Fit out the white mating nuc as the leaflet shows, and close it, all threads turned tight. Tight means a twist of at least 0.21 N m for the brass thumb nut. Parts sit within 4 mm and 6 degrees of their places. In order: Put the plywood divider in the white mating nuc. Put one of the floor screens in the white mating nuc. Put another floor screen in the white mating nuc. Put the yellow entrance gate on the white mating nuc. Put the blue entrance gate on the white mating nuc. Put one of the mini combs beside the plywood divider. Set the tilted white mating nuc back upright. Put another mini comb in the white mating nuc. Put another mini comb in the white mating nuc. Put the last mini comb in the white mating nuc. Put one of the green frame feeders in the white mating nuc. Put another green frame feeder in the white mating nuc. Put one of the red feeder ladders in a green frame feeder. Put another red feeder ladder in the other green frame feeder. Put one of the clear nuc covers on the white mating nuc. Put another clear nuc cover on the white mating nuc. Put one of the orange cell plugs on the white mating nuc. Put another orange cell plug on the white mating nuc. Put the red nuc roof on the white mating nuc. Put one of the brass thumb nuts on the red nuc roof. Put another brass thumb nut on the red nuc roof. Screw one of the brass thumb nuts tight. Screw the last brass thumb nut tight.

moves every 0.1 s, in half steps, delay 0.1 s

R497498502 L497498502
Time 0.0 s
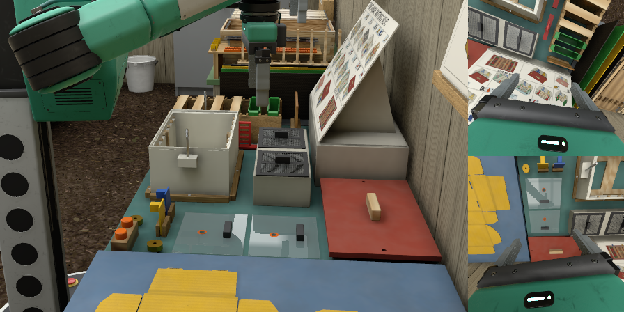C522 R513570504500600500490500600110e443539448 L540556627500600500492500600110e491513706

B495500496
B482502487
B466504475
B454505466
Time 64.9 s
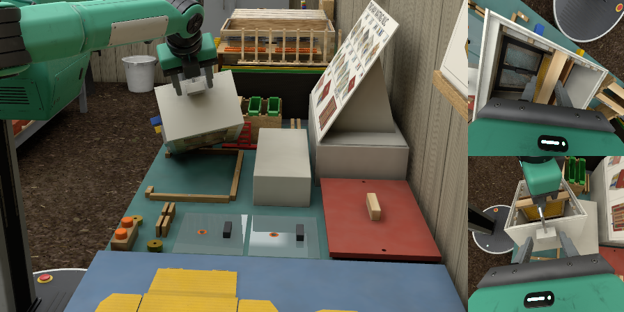C522 R481582558507580560596479517056e420537453 L476596585505600494467507594038e481518678

R498508508
hold
R498498504
hold
R498498504500500500488
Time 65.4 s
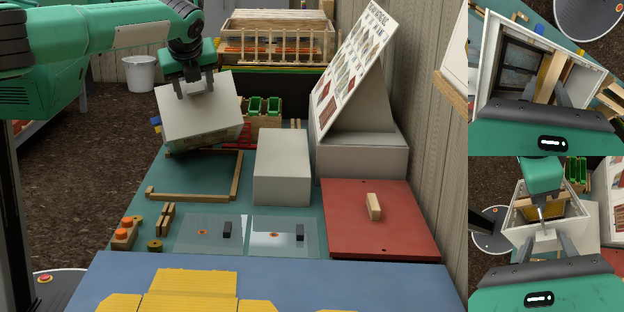C522 R481583559507579560596479517056e420537453 L476596585505600494467507594038e481518678

R499496503
R502496503499500498484
hold
hold
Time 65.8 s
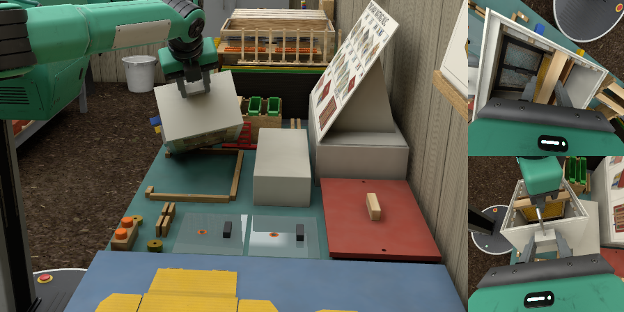C522 R481583559507580560596479518040e421537453 L476596585505600494467507594038e481518678

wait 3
L497500507
L497496507
L497492507
L497490507
L497488507
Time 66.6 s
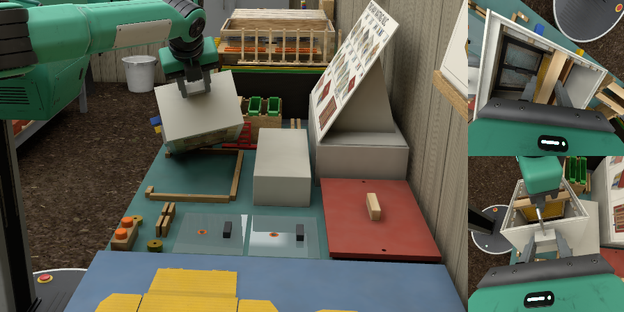C522 R482583559506580560596479518040e421537453 L476595585505600494467507594038e481518679

L497488507
L497488507
L498488504
L497488502
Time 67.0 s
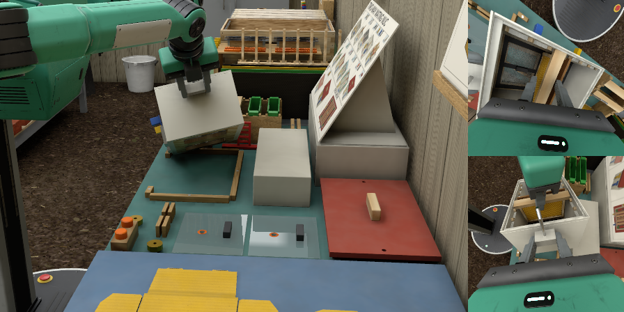C522 R482583559506580560596479518040e421537453 L476593586505600495467506594039e480517679

L498488501
L498488501
L498488504
L498488504
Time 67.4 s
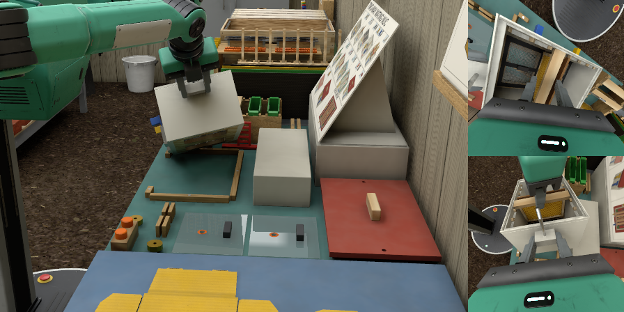C522 R482583559507580560596479518040e421537453 L476591585505600495467506594039e480516679

R498498504 L498488504
hold
hold
hold
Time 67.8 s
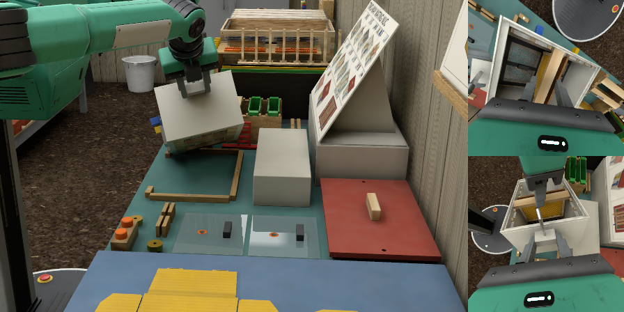C522 R482583559507580560596479518040e420537453 L476589586505600495467506594039e479515680

hold
L497486507
L498474515500498500500e492486517
L500464538498488501500e483478538
L501464563498476501500
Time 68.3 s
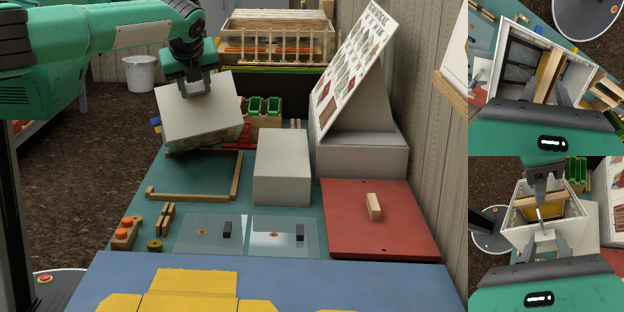C522 R482583559507580560596479518040e420537453 L476586588505600495466506594039e477512684

R498498504502502499500 L498476585499462503500
R496502500503504501500 L499494599500452504503
R494506494505508504500 L498502602501448506500e467498588
R494510490508510505500 L498502602503448505500e461498587
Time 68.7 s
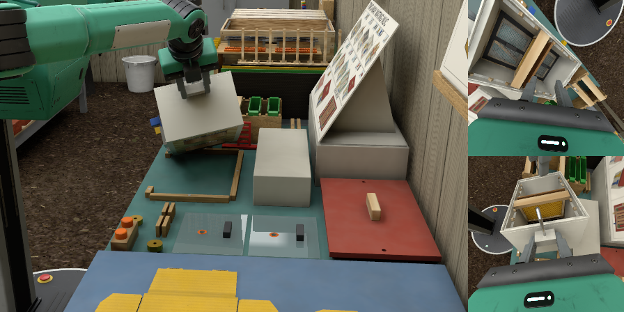C522 R481584558507579560597480516040e419538452 L476583605504600496440506580042e471510702

R493512488508510505500 L497502603502448503500e457502587
R493512488508510505500 L497504603502448503500e455508588
R493514488508508505500 L497504603502448503500e451512586
R493514488509508504500 L498508602502448503500e448516581
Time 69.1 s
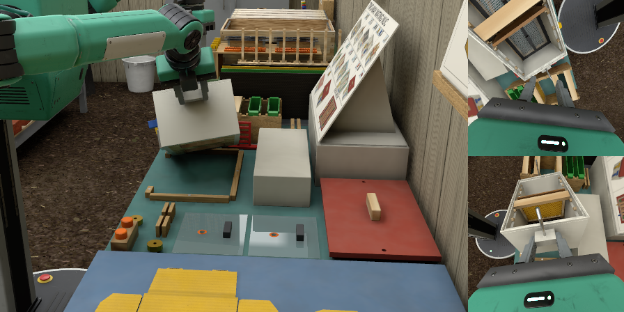C522 R480587555507577563598484508040e415542450 L476583627502600498414503551042e461511721

R492514486508508502500 L500524596502450503500e451524577
R492514486508508502500 L499542587502456503500
R493516488508506502500 L499564568504468502500
R493516488508506502500 L500580549503476501500
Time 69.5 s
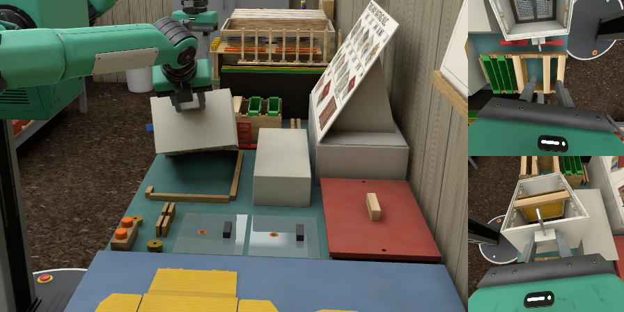C522 R479591552508573568599488502040e410545448 L476590646500600499402500519042e452518736

R493518488508506502500 L500582535502484499500e501538518
R494518487505506501500 L499574526500488500500e505532511
R495516489505504501500 L499552517
R498518489505504501500 L497530511500496500500
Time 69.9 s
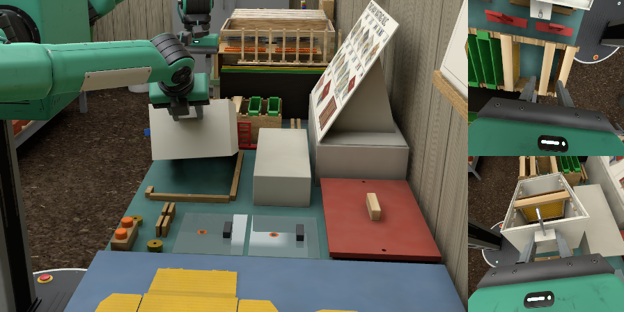C522 R478595549508569572600491497040e406549447 L476607653499600500400499508042e452525739

R497520490507504500500 L499512505
R498520492507504500500
R499518491507502500500
R500518493505502501500
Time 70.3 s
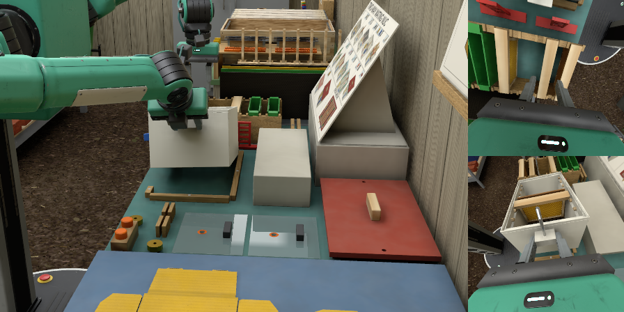C522 R478599546507565576600495495040e403552446 L476609653499600500400499507042e452526739

R500518493505502501500
R499518494505502501500
R500514496504502500500
R499508498502502499500
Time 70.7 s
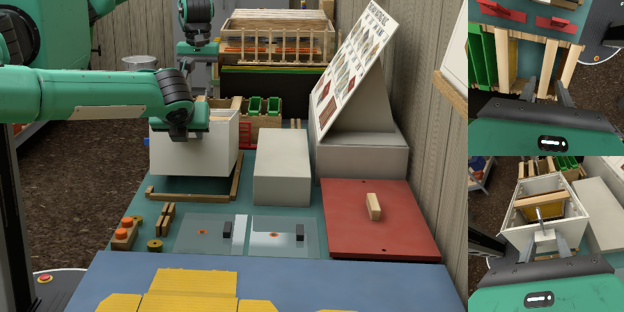C522 R478603545506560579600498493040e402554445 L476609653499600500400499507042e452526739

hold
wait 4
L498500501
hold
hold
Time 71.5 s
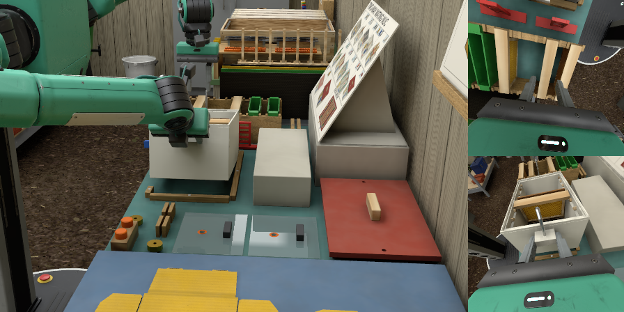C522 R478604544506560580600498493040e402554445 L476609653499600500400499507042e453526739

hold
R499498503
R501502502501500497500
R500504500502500499500
R500506500502502499500
R500506500502502499500
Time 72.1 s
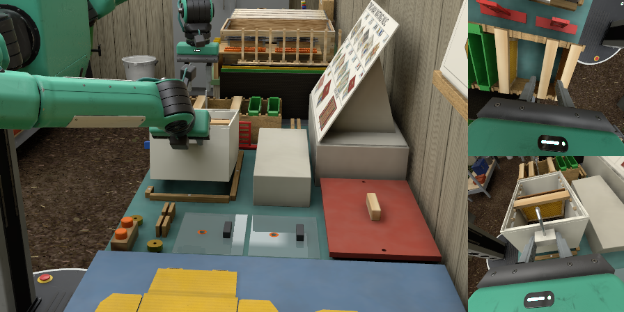C522 R479605544506558581600498494040e402555445 L477609653499600500400499507042e453526739

R499508498504502500500
R499508498
R499508498503500501500
R500508500503500501500
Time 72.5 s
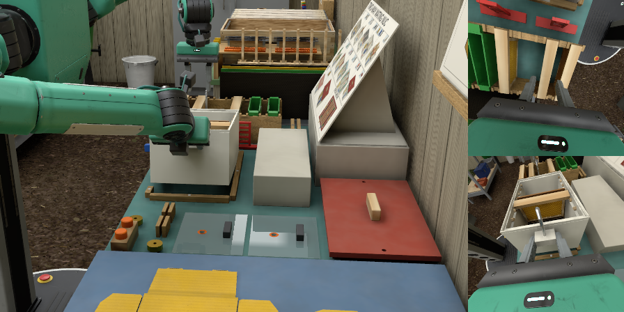C522 R479607543506556583600499493040e402556445 L476609653499600500400499507042e453526739

R497508499503502501500
R497506499504502500500
R499506498e502498499
R499508498503500501500e504498500
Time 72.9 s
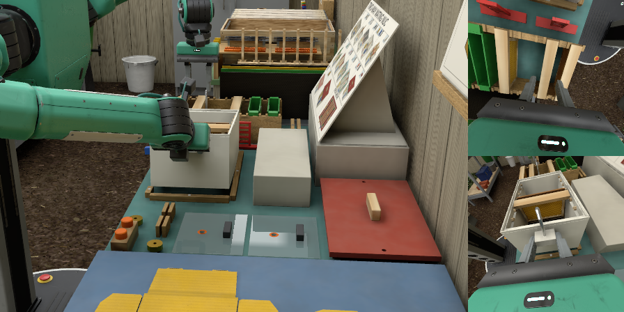C522 R479610543506553584600499493040e401556445 L477609653499600500400499507042e453526739

R499508498504500500500e503502498
R497508499e503504501
R497506499502502499500e503502501
R497506499503502501500
